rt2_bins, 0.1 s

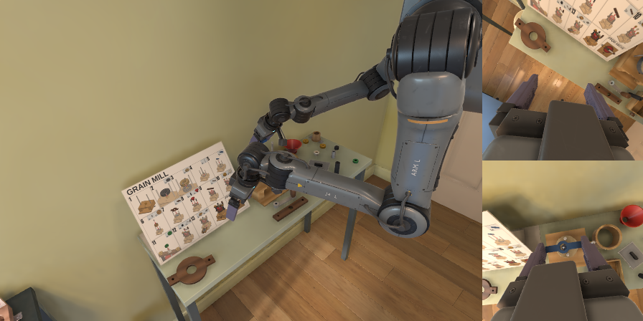R 559 -78 248, 53 -17 -83, -31 -95 0, 70. L 436 270 250, 32 2 -95, 6 -100 0, 94. Base. Camera 24 796 908, 48 -65 -59, -84 -53 -9

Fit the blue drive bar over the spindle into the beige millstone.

0 128 128 125 128 128 128 91 128 128 128 128 128 128 1 128 128 128
